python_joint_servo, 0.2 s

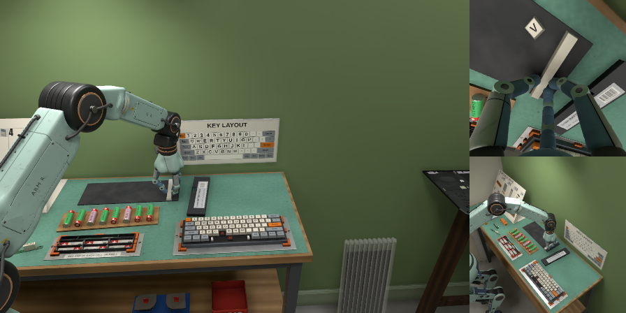R joints 16 40 74 3 56 61, 555 -165 20, -1 0 -100, 21 -98 0, 12, tips 0 -22 148, 8 5 148, -8 6 148. Torso joints 180. Base. Camera -372 -505 716, 86 11 -50, 14 -99 1
arm.servo_j([0.278, 0.695, 1.294, 0.060, 0.983, 1.057])
arm.gripper.move(0.012)
arm.move_thumb(0.000, -0.022, 0.148)
arm.move_index(0.008, 0.005, 0.148)
arm.move_middle(-0.008, 0.006, 0.148)
torso.move(0.180)
base.move(0.000, 0.000, 0.000)

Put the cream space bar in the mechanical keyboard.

arm.servo_j([0.278, 0.696, 1.294, 0.060, 0.982, 1.057])
arm.gripper.move(0.000)
arm.move_thumb(0.000, -0.016, 0.145)
arm.move_index(0.003, 0.001, 0.144)
arm.move_middle(-0.003, 0.002, 0.144)
